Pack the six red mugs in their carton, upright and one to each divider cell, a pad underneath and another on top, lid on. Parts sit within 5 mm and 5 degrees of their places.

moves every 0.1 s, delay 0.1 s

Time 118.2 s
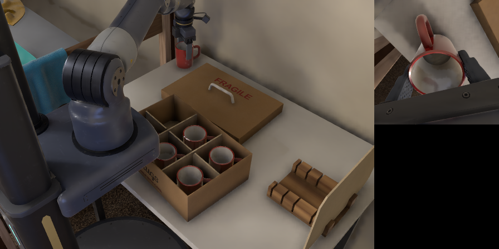C543 R496716589500600501542500409070e474622515

hold
hold
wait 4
R500499498
hold
hold
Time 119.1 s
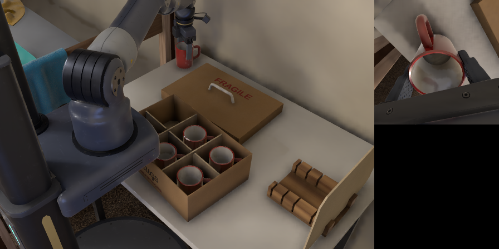C543 R496716589500600501542501409070e474622515

R500488498
R500475498
R500458499
R500446498
R499439490501501499500
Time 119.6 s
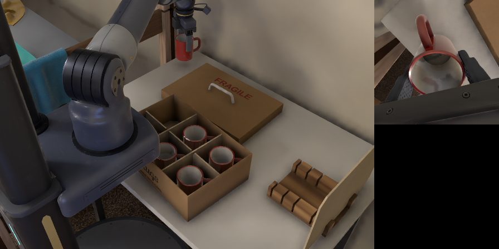C543 R496700588500600501542501409070e473610513

R498443478500503500500
R496457462500505500500
R495474448499507500500
R493487438499509500500
R493495435499510500500
